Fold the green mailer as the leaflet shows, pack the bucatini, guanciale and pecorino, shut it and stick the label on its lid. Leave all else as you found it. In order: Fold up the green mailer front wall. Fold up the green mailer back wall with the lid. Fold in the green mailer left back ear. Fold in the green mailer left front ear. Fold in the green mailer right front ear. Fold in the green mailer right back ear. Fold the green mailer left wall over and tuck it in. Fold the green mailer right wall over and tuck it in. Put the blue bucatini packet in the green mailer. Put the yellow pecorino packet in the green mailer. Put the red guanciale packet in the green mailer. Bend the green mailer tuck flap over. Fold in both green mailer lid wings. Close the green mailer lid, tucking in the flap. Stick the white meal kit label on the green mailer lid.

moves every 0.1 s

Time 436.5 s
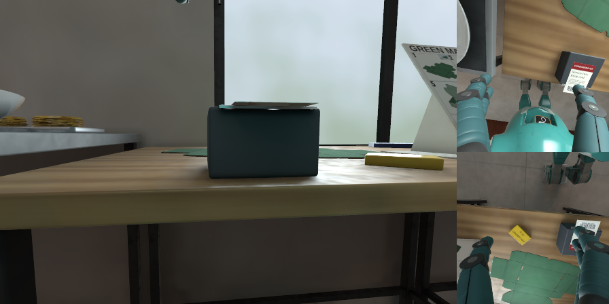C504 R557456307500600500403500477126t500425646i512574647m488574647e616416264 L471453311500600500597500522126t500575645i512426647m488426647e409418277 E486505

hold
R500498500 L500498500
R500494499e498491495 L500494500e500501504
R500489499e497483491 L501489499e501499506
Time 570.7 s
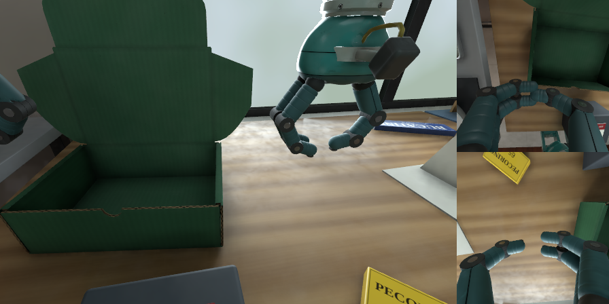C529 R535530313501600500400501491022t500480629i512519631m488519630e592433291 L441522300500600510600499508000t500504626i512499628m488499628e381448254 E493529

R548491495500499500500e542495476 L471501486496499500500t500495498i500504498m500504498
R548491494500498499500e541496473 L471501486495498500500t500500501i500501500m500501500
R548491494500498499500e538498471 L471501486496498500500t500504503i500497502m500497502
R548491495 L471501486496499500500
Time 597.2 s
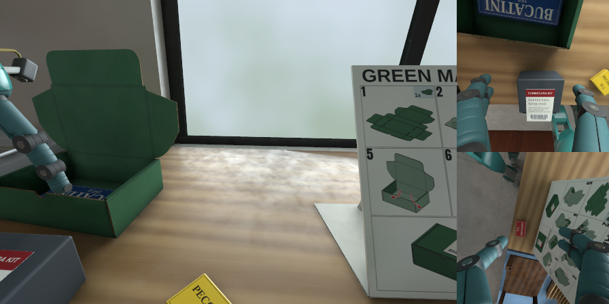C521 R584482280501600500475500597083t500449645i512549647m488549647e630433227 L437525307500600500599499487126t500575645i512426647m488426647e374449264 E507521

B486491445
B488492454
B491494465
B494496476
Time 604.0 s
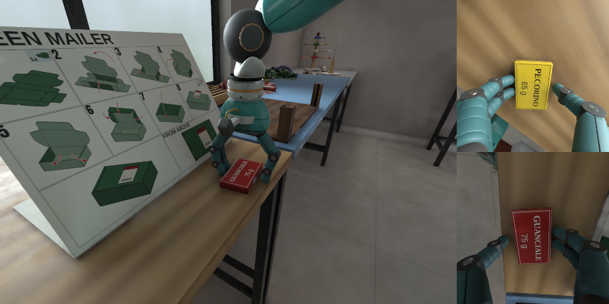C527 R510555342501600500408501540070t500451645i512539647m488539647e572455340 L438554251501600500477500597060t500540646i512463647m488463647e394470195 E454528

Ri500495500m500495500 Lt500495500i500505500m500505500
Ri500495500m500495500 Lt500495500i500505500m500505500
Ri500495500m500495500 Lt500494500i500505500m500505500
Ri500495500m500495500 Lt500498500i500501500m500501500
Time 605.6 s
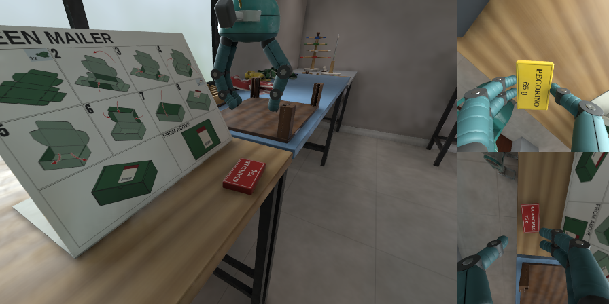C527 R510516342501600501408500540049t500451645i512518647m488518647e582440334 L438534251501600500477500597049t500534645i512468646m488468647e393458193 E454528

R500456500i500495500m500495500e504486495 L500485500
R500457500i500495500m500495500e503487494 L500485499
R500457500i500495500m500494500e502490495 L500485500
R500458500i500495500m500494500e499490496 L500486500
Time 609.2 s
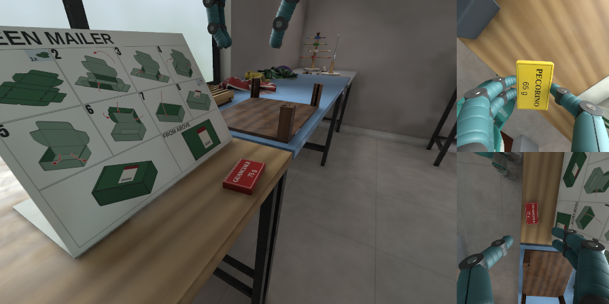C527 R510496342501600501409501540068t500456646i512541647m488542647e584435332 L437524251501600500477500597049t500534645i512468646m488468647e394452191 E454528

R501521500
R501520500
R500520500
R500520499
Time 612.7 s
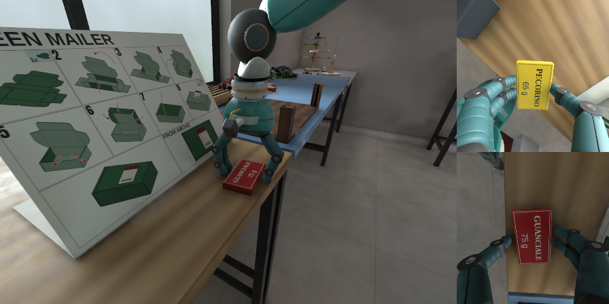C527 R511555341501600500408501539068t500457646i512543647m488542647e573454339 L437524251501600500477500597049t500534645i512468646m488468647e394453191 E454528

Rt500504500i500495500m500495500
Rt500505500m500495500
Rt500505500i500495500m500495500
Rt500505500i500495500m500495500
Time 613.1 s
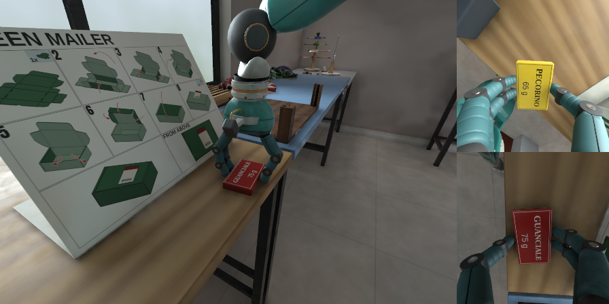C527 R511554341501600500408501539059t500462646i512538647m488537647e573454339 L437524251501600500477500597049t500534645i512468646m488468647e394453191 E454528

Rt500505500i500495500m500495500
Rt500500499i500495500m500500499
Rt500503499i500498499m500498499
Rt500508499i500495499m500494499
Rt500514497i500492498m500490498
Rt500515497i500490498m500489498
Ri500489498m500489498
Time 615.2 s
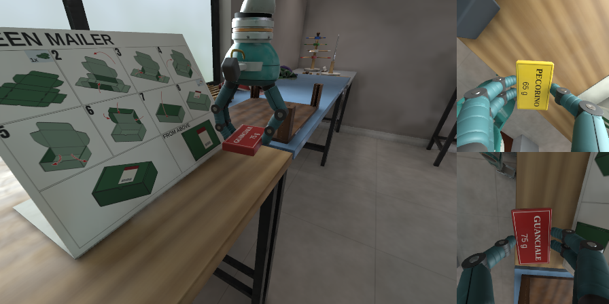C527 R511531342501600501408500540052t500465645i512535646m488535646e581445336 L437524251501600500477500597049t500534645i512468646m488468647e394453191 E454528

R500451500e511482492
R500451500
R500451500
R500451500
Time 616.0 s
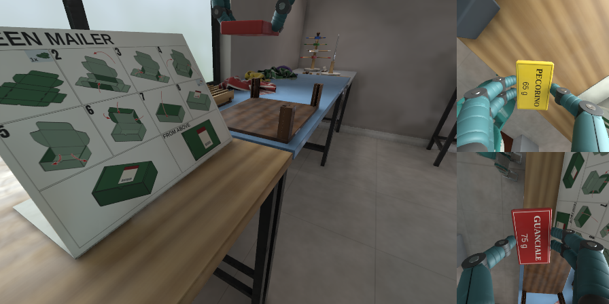C527 R511488342501600501408500540052t500465645i512535646m488535646e585434331 L437524251500600500477500597049t500534645i512468646m488468647e394452191 E454528

R500491500
hold
hold
hold
B500502501
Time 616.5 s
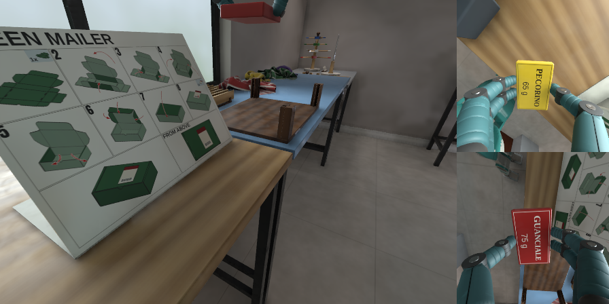C527 R511486342501600501408501540052t500465645i512535646m488535646e585434330 L437524251501600500477500597049t500534645i512468646m488468647e394452191 E454528

B501506502
B502511503
B502515504
B502518506
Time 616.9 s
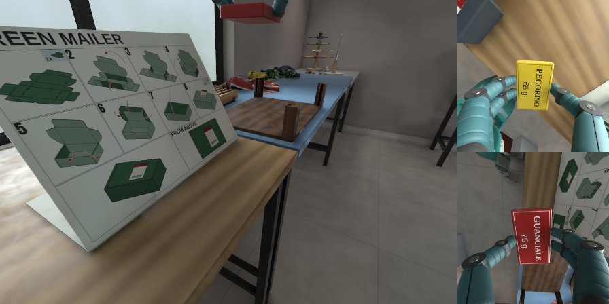C527 R511486342501600500408501540052t500465645i512535646m488535646e585434330 L437524251500600500477500597049t500534645i512468646m488468647e394452191 E454528

B503521507
B503525508
B503528508
B504531509
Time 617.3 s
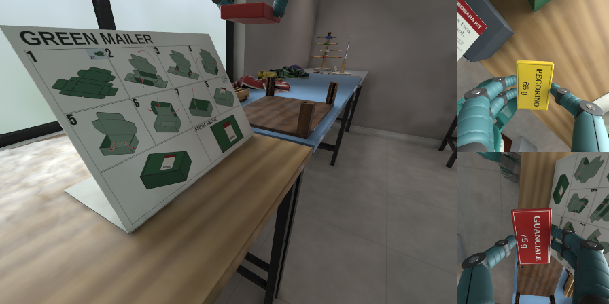C527 R511486342501600500408501540052t500465645i512535646m488535646e585434330 L437524251500600500477500597049t500534645i512468646m488468647e394452191 E454528

B504533510
B504535511
B504536511
B505537511
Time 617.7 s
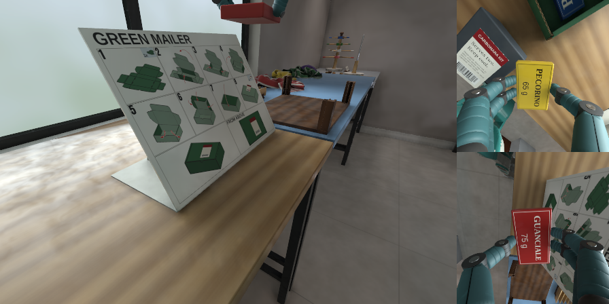C527 R511486342501600501408501540052t500465645i512535646m488535646e585434330 L437524251501600500477500597049t500534645i512468646m488468647e394452191 E454528

B505537512
B504537512
B504537511
B504536511
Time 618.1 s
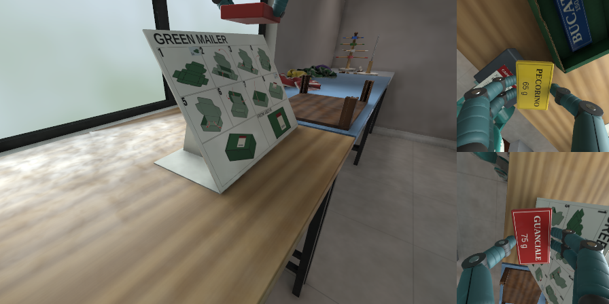C527 R511486342501600501408501540052t500465645i512535646m488535646e585434330 L437524251501600500477500597049t500534645i512468646m488468647e394453191 E454528

B504535511
B504533510
B504530509
B504527508
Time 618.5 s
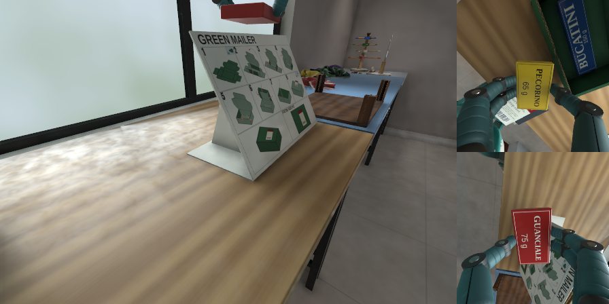C527 R511486342501600501408501540052t500465645i512535646m488535646e585434331 L437524251501600500477500597049t500534645i512468646m488468647e394453191 E454528

B503524507
B502521506
B502517506
B502514505
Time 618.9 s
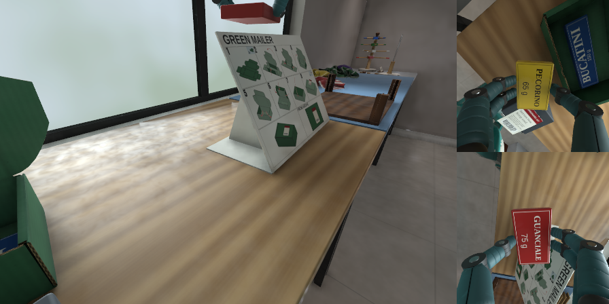C527 R511486342501600501408501540052t500465645i512535646m488535646e585434331 L437524251501600500477500597049t500534645i512468646m488468647e394453191 E454528

B502510503
B501505501
hold
hold
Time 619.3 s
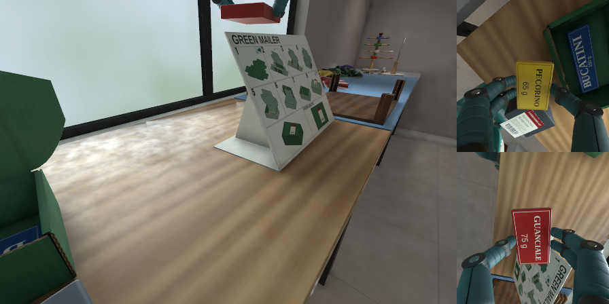C527 R511486342501600501408501540052t500465645i512535646m488535646e585434331 L437524251501600500477500597049t500534645i512468646m488468647e394453191 E454528

Lt500487498i500512498m500512497
hold
hold
E504500
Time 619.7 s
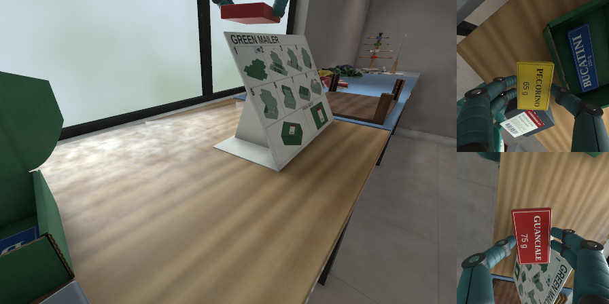C527 R511486342501600501408501540052t500465645i512535646m488535646e585434331 L437524251501600500477500597049t500535646i512469646m488469646e394452191 E454528

E522498
E552495
E585491
E615488
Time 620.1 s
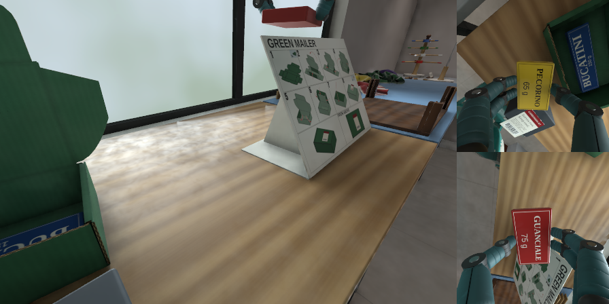C526 R531486338501600500417501556052t500465645i512535646m488535646e602434314 L442525262500600500495500600049t500535646i512469646m488469646e388453211 E465527

E635486
E645485
E643485
E629486
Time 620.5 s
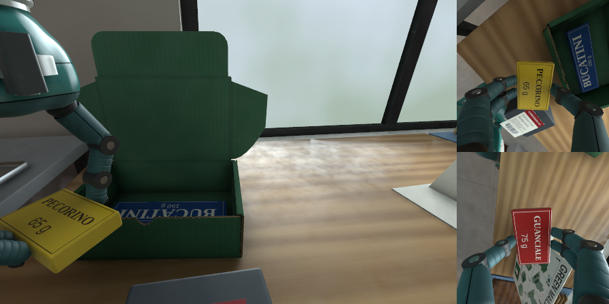C523 R587488302501600500464501593052t500465645i512535646m488535646e631435241 L471526290500600500553500585049t500535646i512469646m488469646e398454279 E499523

E603489
E569493
hold
hold
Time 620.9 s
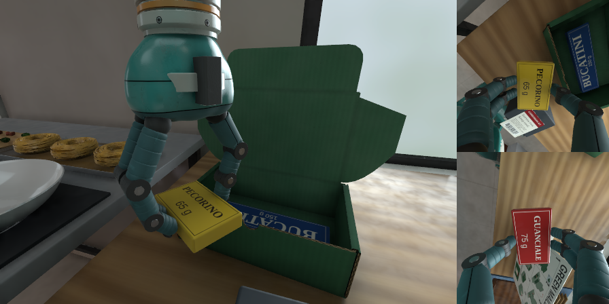C521 R607488266501600499500501600052t500465645i512535646m488535646e627436194 L495527297500600499580500560049t500535646i512469646m488469646e422455313 E520521

hold
hold
hold
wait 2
L509504520500492500500
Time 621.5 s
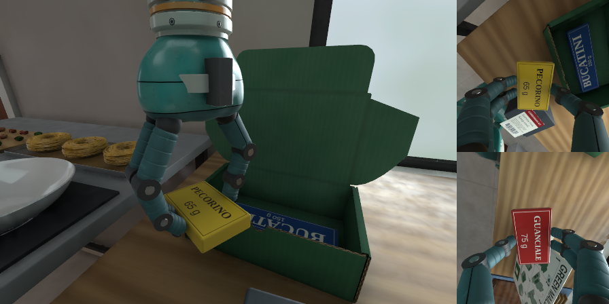C520 R608488264501600499501501600052t500465645i512535646m488535646e626436192 L496527297500600499581500559049t500535646i512469646m488469646e424455314 E521521

L518509539500484500500
L520511546500481500500
L520511547500481500500
L520511545500481500500
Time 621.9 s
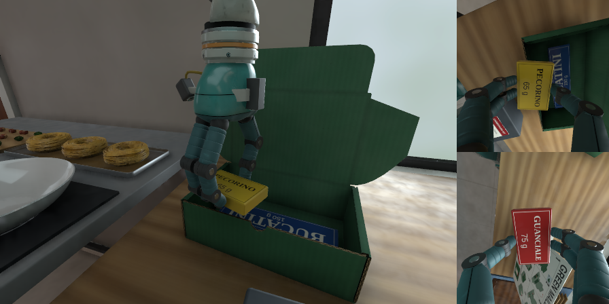C521 R608488264501600499501501600052t500465645i512535646m488535646e626436192 L504531316500600499562501578049t500535646i512469646m488469646e431459316 E521521

L519511542500482500500
L514516532501487500500
L509522520501492500500
L504526509e508511500
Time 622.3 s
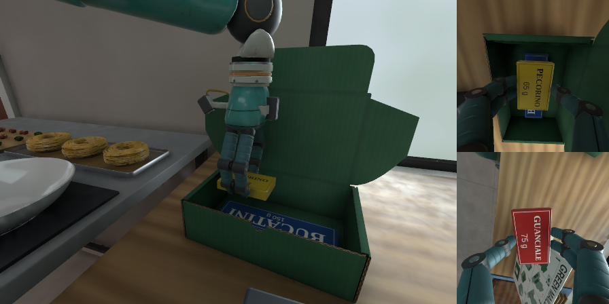C520 R608488264501600499501501600052t500465645i512535646m488535646e626436192 L511538330500600498545502589049t500535646i512469646m488469646e439465317 E521521

L501528502
L500529500
L500528499
L500516500
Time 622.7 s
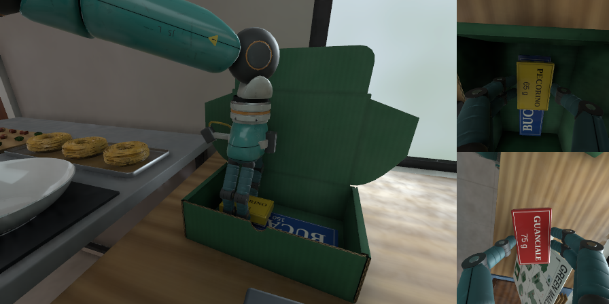C520 R608489264501600499501501600052t500465645i512535646m488535646e626436192 L512551330500600498545501589049t500535646i512469646m488469646e441471316 E521521

hold
hold
hold
L499502500t500489498i500508498m500508498
Lt500496500i500503500m500503500
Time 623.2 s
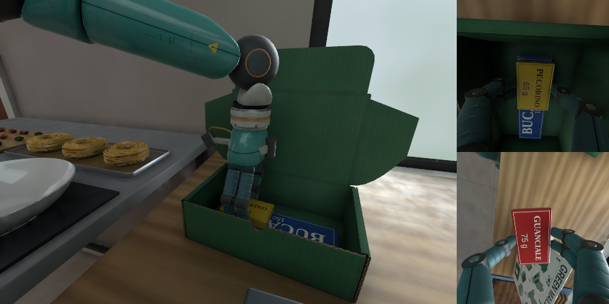C520 R608489264501600499501501600052t500465645i512535646m488535646e626436192 L512552330500600499545501589049t500535646i512469646m488469646e441472316 E521521

Lt500501500i500499500m500499500
Lt500502500i500498500m500498500
Lt500503500i500497500m500497500
Lt500504500i500496500m500496500
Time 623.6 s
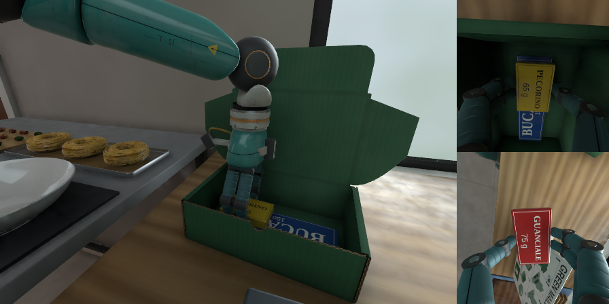C520 R608489264501600499501501600052t500465645i512535646m488535646e626436192 L511552330500600499545501589055t500538646i512466647m488466646e441472316 E521521

Lt500508500i500491500m500492500
Lt500505499
hold
Li500498500m500497500
Lt500499500
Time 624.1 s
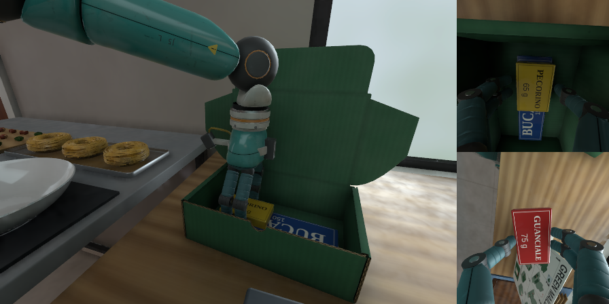C520 R608488264501600499501501600052t500465645i512535646m488535646e626436192 L511552330500600499545501589068t500543645i512458647m488458646e441472316 E521521

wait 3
L500499500
L500494500
L500488500
L500479500
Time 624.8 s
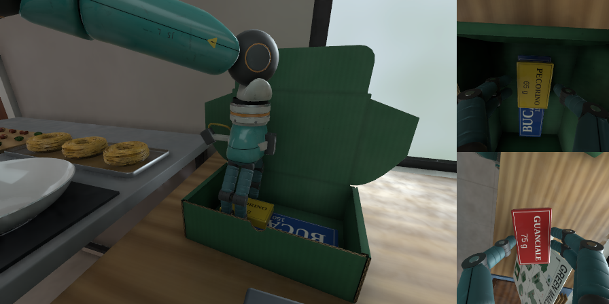C520 R608488264501600499501501600052t500465645i512535646m488535646e626436192 L511550330500600499545501589067t500543645i512458647m488458646e441470317 E521521

L500473500
L501469500
L500469500
L500480500
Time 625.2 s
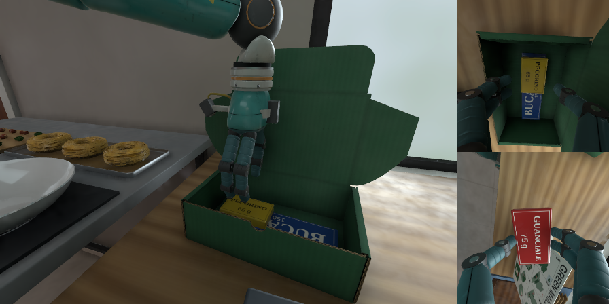C520 R608489264501600499501501600052t500465645i512535646m488535646e626436192 L511537330500600499545501589067t500543645i512458647m488458646e439464317 E521521

hold
L500500500500500500500
hold
R497501502 L498498500500501499500t500496500i500504500m500504500
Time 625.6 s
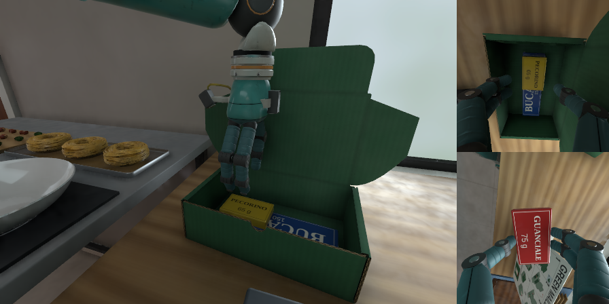C520 R608489264501600499501501600052t500465645i512535646m488535646e626436192 L511535330500600499545501589067t500543645i512458647m488458646e439463317 E521521

R484510511500503500500 L488489500501507498500t500495500
R470519521500505500500 L476481501503516497500t500497500i500503500
R463523526500506500500 L470481504505527494500t500494500i500504500m500504500
R462524527500506500500 L468485506506535491500t500500501i500501500m500501500
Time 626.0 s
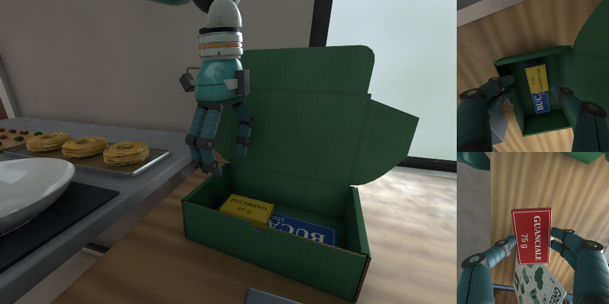C520 R595497273501600499509501600052t500465645i512535646m488535646e626437203 L501528332508600504570492571058t500538645i512462647m488463646e426459315 E521521

R463524526500507500500 L467487507507538491500t500501500
R464524526501507500500e489502541 L468487509507539491500t500502500i500499500m500499500
R464524526501506500500 L472485512507540491500e460493482
R463523526500506501500 L476482516507540491500
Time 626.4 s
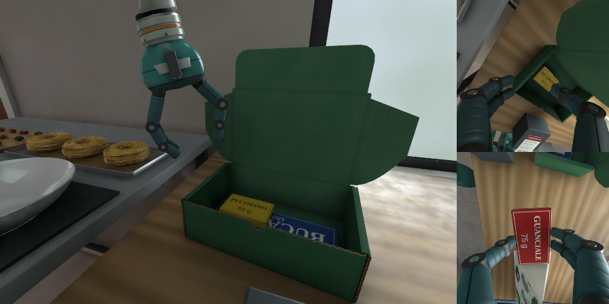C520 R579508285501600499518501598052t500465645i512535646m488535646e621438222 L489521336526597505595474519059t500539646i512462647m488462646e406457308 E521521

R464523527500506501500 L484478521507539491500
R464525526500506500500 L491479525507539491500
R464524526501506500500 L496475530507540491500
R463523526501506500500 L498472533507540491500
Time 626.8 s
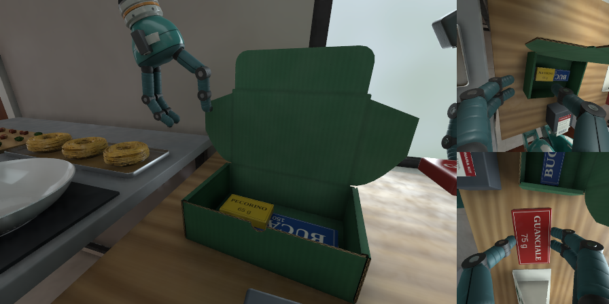C520 R563519297501600499528501596052t500465645i512535646m488535646e612443240 L485510348539592495584462461059t500539646i512462647m488462646e401457306 E521521

R462524528501506500500e471512537 L502472533508540491500
R463523528500506500500e468512535 L506475533508539491500
R467518525500506501500 L513482529507535492500
R473515521501505501500 L518487525506531493500
